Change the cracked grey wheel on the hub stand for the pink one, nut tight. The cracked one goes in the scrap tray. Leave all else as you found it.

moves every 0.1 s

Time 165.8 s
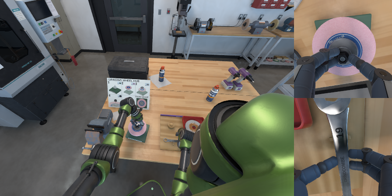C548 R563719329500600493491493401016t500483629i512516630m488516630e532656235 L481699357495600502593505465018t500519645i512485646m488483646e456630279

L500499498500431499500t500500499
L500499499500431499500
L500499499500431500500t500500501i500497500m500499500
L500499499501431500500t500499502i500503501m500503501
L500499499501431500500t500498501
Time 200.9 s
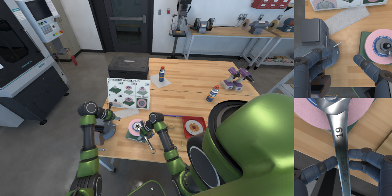C548 R498704331498600500588502548016t500483629i512516631m488516630e544660259 L440668353499590544597512479040t500529645i512472646m488472646e438649254

R498499501501501500500 L507502491500497499500
R496499503503502500500 L514504483499493498500
R494499505 L525508471498489496500
R493499505 L533510462498486494500
R493499506 L538513456497484492500
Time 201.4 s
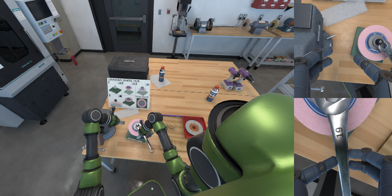C548 R496704333498600503589501546016t500483629i512516631m488516630e544660259 L449671343497591541599506492040t500529645i512472646m488472646e442654245

R493499506 L541514453497483492500
R494498506 L541514453497483492500
R494498505 L541514453497482492500
L541514452497482491500
L542515452497482491500
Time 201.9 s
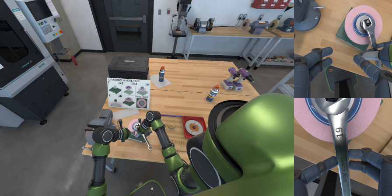C548 R493704336498600503589501547016t500483629i512516631m488516630e543661263 L467678323498593536598494519040t500529645i512472646m488472646e446660222

R499499499 L542515453497482491500
L543515455497482491500
L543516460497482491500
L544517468497481491500
L545518481497481491500
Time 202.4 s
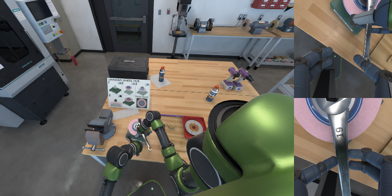C548 R493704336498600503589501546016t500483629i512516631m488516630e543661264 L486685306501595532587484546040t500529645i512472646m488472646e444660204

L545519495497481491500
L544520508497482491500
L541519515497484492500
L534516516498489494500
L526512513
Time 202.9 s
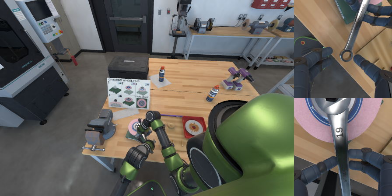C548 R493704336498600503589501546016t500483629i512516631m488516630e542661263 L502693310504596528573478565040t500529645i512472646m488472646e445661209

L515506507
L507502502
hold
hold
R500499499
hold
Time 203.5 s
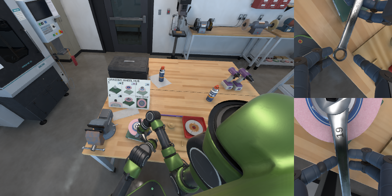C548 R493704336498600503589501546016t500483629i512516631m488516630e543661263 L506694312505596528572477566040t500529645i512472646m488472646e447661212

Ri500494497 L500499499500499500500
L500502499499499502500
L500508499497500504500
L500513500496500507500
L500514500496500508500
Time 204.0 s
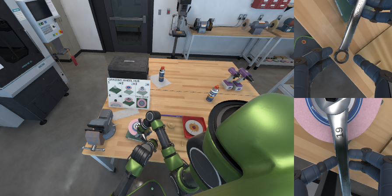C548 R493704336498600503589501546016t500483629i512516631m488516630e543661264 L506697312499597525572484567040t500529645i512472646m488472646e448661214

L500511499496500507500
L500506499
hold
hold
Lt500495500i500505500m500504500
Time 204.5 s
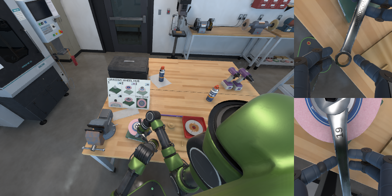C548 R493704336498600503589501546016t500483629i512516631m488516630e542661263 L506700312495597522573489567040t500529645i512472646m488472646e450660216

hold
Lt500495500
Lt500495500i500505500m500504500
Lt500495500i500505500m500504500
Lt500495500m500504500
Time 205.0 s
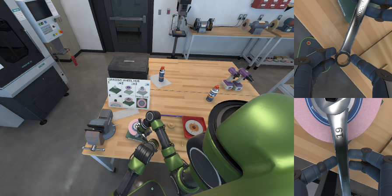C548 R493704336498600503589501546016t500483629i512516631m488516630e542661263 L506700312495597522573489567026t500522646i512479646m488478646e450660216

Lt500501500i500505500m500504500
Lt500501500i500505500m500504500
Lt500495498i500502499m500502499
Lt500485495i500507497m500506498
Lt500478491i500512495m500511496
Lt500478491i500515494m500514495
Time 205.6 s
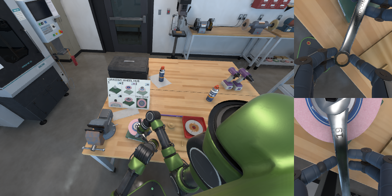C548 R493704336498600503589501546016t500483629i512515630m488516630e542661263 L506700312495597522573489567022t500519645i512481646m488480646e450660216

Lt500480492i500517494
Lt500481492m500514495
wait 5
L499499498
hold
hold
hold
R499499498500502500500 L494500496501503500500
R497500497500505500500 L488500493501507500500
R493500495500510500500m500498500 L479501489500512500500
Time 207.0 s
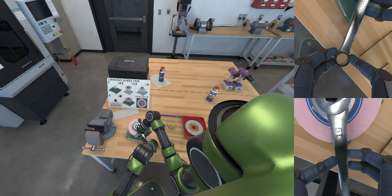C548 R493704336498600503589501545016t500482630i512515630m488515630e543661263 L505700311495597522574489566020t500518644i512481646m488481645e449660215

R490500494500513500500 L473502487500515500500
R488500493500515500500 L469502487500517500500i500514494m500511496
R488500494500515500500 L469501488500516501500
R489499494500514500500 L471500490500515501500
R490499495500513500500 L473500492500513501500i500513495m500509497
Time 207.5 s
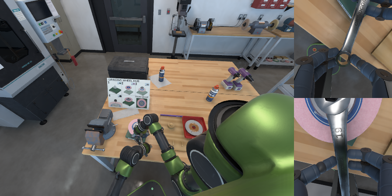C548 R488704334499600503597501525016t500482630i512515630m488515630e544661260 L494700307501597523588489547020t500521645i512484646m488484645e445661208

R491500496500511500500 L476500494500512500500
R492500497500510500500 L479501495500510500500
R494500497501508500500 L482500496500508501500
R495499497501506500500 L485500496500506501500
R496499498500504500500 L489500497500504501500
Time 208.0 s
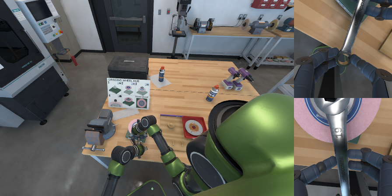C548 R484704333499600503599501511016t500482630i512515630m488515630e545660259 L487700306504597523593488534020t500521645i512484646m488484645e444660205

R498500498
hold
hold
R502499499501497500500 L503500499500496500500
R503500499501495500500i500496498m500498499 L510500500500492500500
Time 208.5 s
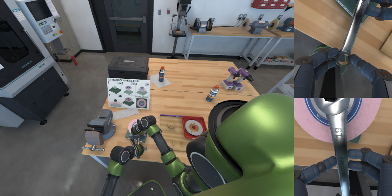C548 R484704333499600503599501511016t500482630i512515630m488515630e545660259 L487700306504597522593488534020t500521645i512484646m488484645e444660205

R503500499 L510500500
R502499498 L506500499500496501500
R502499497 L503499497
R502498496 L503499496i500516494m500512496
R503498494 L503499494
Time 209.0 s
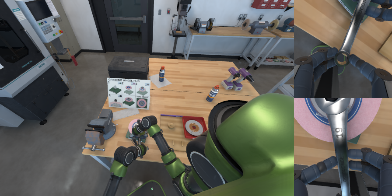C548 R486704332499600503599501514016t500483629i512515630m488516630e546660258 L490700305502597522591489539020t500519645i512482646m488482646e444660205

R504498492 L503498492
R504498490 L504498490
R505499489 L504499489
R505499489 L505500489
R505499490 L504500490
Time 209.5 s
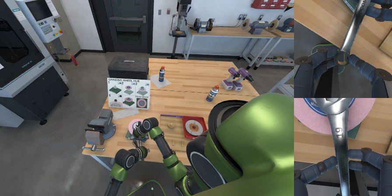C548 R488704329499600504599501514016t500483630i512515630m488516630e548660255 L491700302502597522591489539020t500519644i512482646m488482646e443660203

R504499492 L504499492
R503499494 L503499494
R501499496 L502499496
hold
L500500498
hold
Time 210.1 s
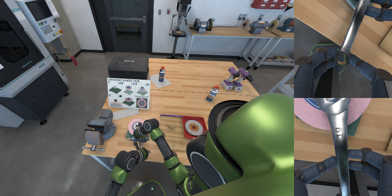C548 R488704327499600503599501514016t500483630i512515630m488516630e549660253 L492700300502597522591489539020t500519644i512482646m488482646e442660202

hold
Lt500490497i500509497m500506498
Rt500507496 Lt500499500i500501500m500501500
Lt500502500i500499500m500499500
Lt500503500i500497500m500497500
Lt500503500i500496500m500496500
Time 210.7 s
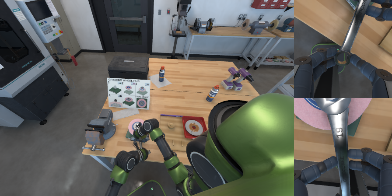C548 R488704327499600504599501514016t500483629i512516630m488516631e549660253 L492700300502597522591489539024t500522645i512480646m488480646e442660202

Lt500506500i500492500m500492500
Lt500507500
Lt500505500
Rt500506497m500496498
Lm500499501
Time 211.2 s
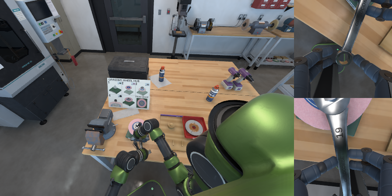C548 R488704327499600503599501514016t500484629i512516631m488516631e549660253 L492700300502597522591489539039t500528645i512472647m488473646e442660202

L500494498
L500485495
L496473494501501500500
L488462494502504501500
L475461498503508503500
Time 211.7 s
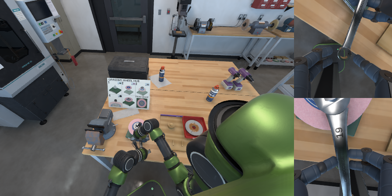C548 R488704327499600503599501514016t500484629i512516631m488516631e549660253 L491692299502597523592489538039t500529645i512472647m488472647e442660201

L461469504505513505500
R505497498 L451477510506517507500
R512493497 L446482513507519508500
R520491496500502500500 L445483514507519508500
R527491497500505500500 L445484513507519508500
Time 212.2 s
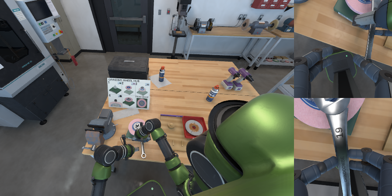C548 R492702326499600503599501513016t500484629i512516631m488516631e549660251 L471681303500595532599495514039t500529645i512472647m488472647e445660203

R531494499499511499500 L446484513507519508500
R531498503499517499500 L447483512507518508500
R530501506499521499500 L454486511506516507500
R529503507499522499500 L464489508505512505500
R529503507499523499500 L476493505503508504500
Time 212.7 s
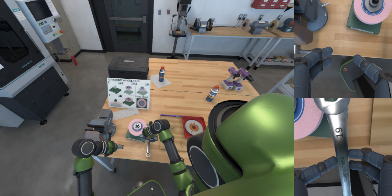C548 R505702328500600502599500489016t500484629i512516631m488516631e549658244 L449675309500591541599505488039t500529645i512472647m488472647e446661211

R529504507499523498500 L488496502
R529504507500523498500
R528504506500523498500
R528504506499523499500 L501499499500500500500
R528503506499523499500
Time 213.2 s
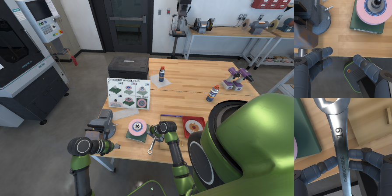C548 R517704331502600500590498456016t500484629i512516631m488516631e547657239 L446674310500591542599507485039t500529645i512472647m488472647e445661213

R527503505499523499500 L500500499
R527504504499523498500t500505498m500495497
R527504502499523498500
R527504501500523498500
R527503501500522498500
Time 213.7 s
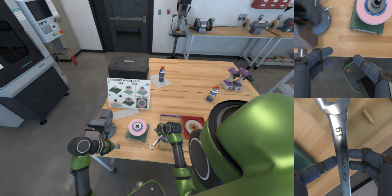C548 R528706333503600497571496430016t500483629i512516631m488516630e544657236 L446674310500591542599507485039t500529645i512472647m488472647e445661213

R526503500500522499500
R525503500499522499500
R525504499499523499500
R525504498499523498500
R525504497499523498500
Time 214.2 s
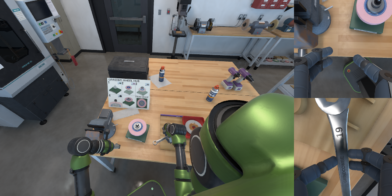C548 R540708334503600494541494409016t500483629i512516631m488516630e541656235 L446674310500591542599507485039t500529645i512472647m488472647e445661213

R525504497499523498500
R525504497499523498500
R527506496499523499500
R529509495500522499500
R532514494500520499500
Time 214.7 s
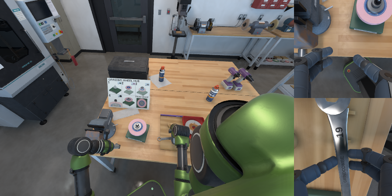C548 R551711333502600492507492401016t500483629i512516631m488516630e538656234 L446674310500591542599507485039t500529645i512472647m488472647e445661213

R533520492501517498500
R530522492501512499500
R524520492
R515514494501502499500
R508507497
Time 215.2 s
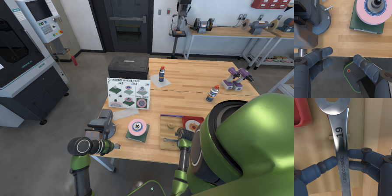C548 R563719330501600492490493401016t500483629i512516631m488516630e533656235 L446674310500591542599507485039t500529645i512472647m488472647e445661213

hold
hold
hold
R500506499500501499500
R500513499500501498500
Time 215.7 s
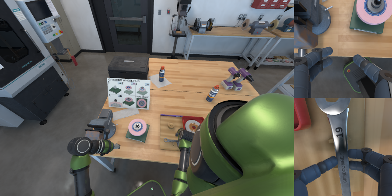C548 R564722330503600492490493401016t500483629i512516631m488516630e532656235 L446674310500591542599507485039t500529645i512472647m488472647e445661213

R500517499t500506497m500496499
R500515499501500498500
R500512500
R500509499
R500505499
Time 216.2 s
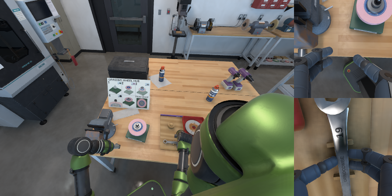C548 R564728330505600493489494401016t500483629i512516631m488516631e533656235 L446674310500591542599507485039t500529645i512472647m488472647e445661213

hold
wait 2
Rt500503499i500498499m500498499
Rt500501500i500499500m500499500
Rt500498500i500501500m500502500
R500500499t500497500i500503500m500503500
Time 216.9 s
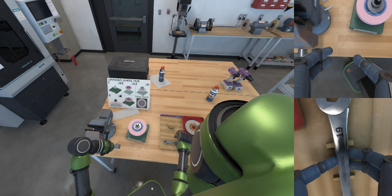C548 R564728330505600493489494401017t500482630i512517631m488517631e533656235 L446674310500591542599507485039t500529645i512472647m488472647e445661213

Rt500496500i500504500m500504500
Rt500494500i500506500m500506500
hold
Rt500495500
Rt500496500
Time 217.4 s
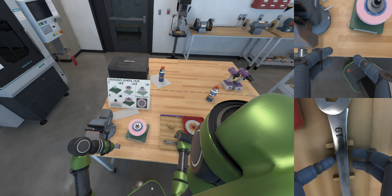C548 R564728330505600493489494401030t500476629i512523631m488523631e533656235 L446674310500591542599507485039t500529645i512472647m488472647e445661213

hold
R500494500
R500485500
R501474503500498500500t500498500i500503499m500503499
R502464506501495499500
